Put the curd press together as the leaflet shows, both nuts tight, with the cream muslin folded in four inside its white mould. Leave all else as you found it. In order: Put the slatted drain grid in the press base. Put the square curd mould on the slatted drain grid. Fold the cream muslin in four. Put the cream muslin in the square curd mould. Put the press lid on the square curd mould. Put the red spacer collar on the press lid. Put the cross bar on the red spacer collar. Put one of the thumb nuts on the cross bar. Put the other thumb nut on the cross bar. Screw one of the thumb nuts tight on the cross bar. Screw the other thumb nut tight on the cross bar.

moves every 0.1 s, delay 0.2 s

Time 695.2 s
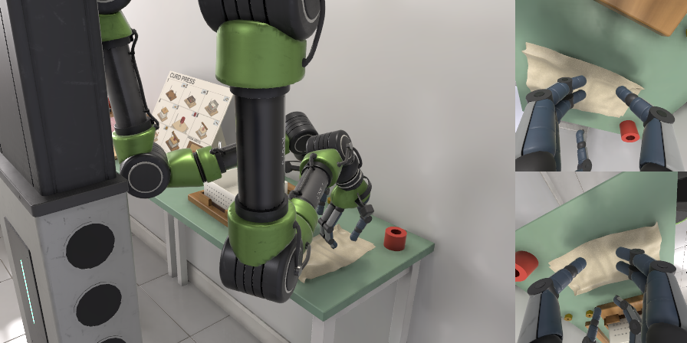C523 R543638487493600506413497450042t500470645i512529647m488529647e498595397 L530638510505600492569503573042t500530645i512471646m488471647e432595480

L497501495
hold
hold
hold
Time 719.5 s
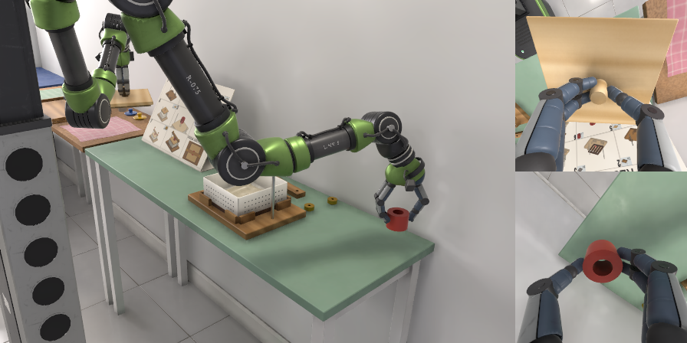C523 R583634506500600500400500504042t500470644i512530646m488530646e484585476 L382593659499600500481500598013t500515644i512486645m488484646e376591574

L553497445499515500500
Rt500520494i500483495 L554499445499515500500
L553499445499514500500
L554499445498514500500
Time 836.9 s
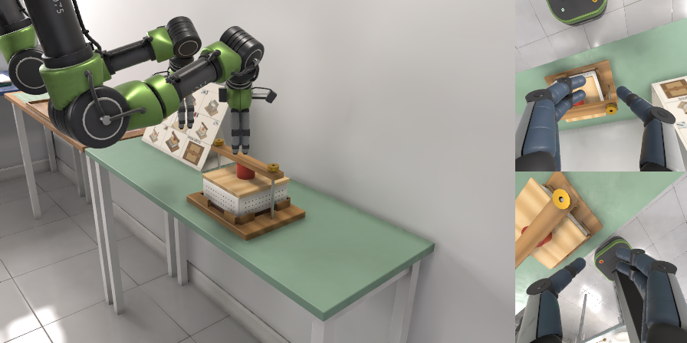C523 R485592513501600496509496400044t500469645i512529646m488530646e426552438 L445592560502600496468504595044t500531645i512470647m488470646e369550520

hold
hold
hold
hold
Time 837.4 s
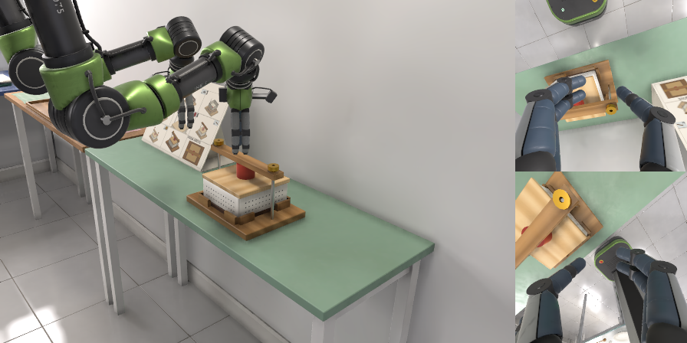C523 R485592513501600496509496400044t500469645i512529646m488530646e426552438 L445592560502600496468504595044t500531645i512470647m488470646e369550520

done
